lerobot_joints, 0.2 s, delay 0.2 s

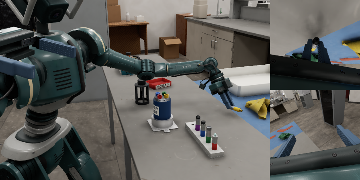R joints 14 66 55 140 -103 90 31, 347 -381 449, 98 4 -20, 3 -100 -3, 110. L joints 50 43 -20 48 -113 72 134, 628 474 42, 50 -27 -83, 46 89 -1, 16. Torso joints 407. Base. Camera 641 -749 553, -34 88 -34, 94 35 -4
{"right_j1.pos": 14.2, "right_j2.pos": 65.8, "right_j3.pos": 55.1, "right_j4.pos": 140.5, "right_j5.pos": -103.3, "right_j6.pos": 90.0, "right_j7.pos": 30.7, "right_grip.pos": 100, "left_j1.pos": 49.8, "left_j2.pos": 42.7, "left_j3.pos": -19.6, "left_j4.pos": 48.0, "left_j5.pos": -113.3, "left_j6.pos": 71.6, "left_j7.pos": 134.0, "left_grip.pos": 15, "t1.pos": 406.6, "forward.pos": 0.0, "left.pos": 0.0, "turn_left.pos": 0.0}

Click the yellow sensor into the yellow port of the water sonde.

{"right_j1.pos": 14.2, "right_j2.pos": 65.7, "right_j3.pos": 55.2, "right_j4.pos": 140.5, "right_j5.pos": -103.2, "right_j6.pos": 90.1, "right_j7.pos": 30.7, "right_grip.pos": 100, "left_j1.pos": 52.7, "left_j2.pos": 47.8, "left_j3.pos": -18.8, "left_j4.pos": 61.2, "left_j5.pos": -113.4, "left_j6.pos": 82.0, "left_j7.pos": 130.4, "left_grip.pos": 0, "t1.pos": 406.7, "forward.pos": -0.2, "left.pos": 0.0, "turn_left.pos": 0.0}
